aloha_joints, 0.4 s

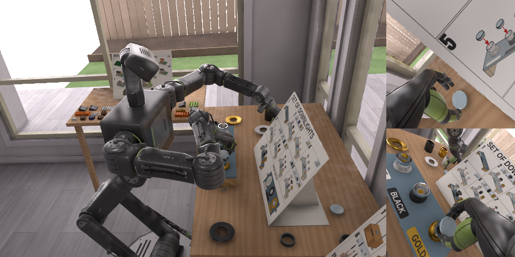R joints 92 10 -88 125 58 -82 77, 323 98 949, -1 -1 -100, 77 64 -1, 41, tips 15 18 124, 24 73 126, 6 74 126, -10 43 56, -22 41 51. L joints 89 70 -100 91 75 -44 22, 546 405 870, 0 0 -100, -100 9 0, 54, tips 15 -12 125, 24 -81 126, 6 -81 126, -10 -40 66, -21 -39 60. Torso joints 372. Base. Camera 567 -977 1752, -27 81 -52, 96 27 -8
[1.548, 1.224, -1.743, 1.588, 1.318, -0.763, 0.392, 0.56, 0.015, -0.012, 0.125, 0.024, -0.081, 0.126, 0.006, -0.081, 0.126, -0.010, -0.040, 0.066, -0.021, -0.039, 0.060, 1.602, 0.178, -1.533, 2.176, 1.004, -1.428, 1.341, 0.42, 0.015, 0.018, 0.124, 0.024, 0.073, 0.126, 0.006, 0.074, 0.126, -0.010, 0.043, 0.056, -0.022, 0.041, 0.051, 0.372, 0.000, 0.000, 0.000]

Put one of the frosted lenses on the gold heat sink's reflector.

[1.548, 1.223, -1.742, 1.591, 1.315, -0.765, 0.396, 0.56, 0.015, -0.012, 0.125, 0.024, -0.081, 0.126, 0.006, -0.081, 0.126, -0.010, -0.040, 0.066, -0.021, -0.039, 0.060, 1.601, 0.183, -1.533, 2.179, 1.004, -1.427, 1.339, 0.27, 0.016, 0.031, 0.122, 0.023, 0.066, 0.125, 0.006, 0.066, 0.123, -0.011, 0.042, 0.057, -0.021, 0.041, 0.051, 0.372, 0.000, 0.000, 0.000]
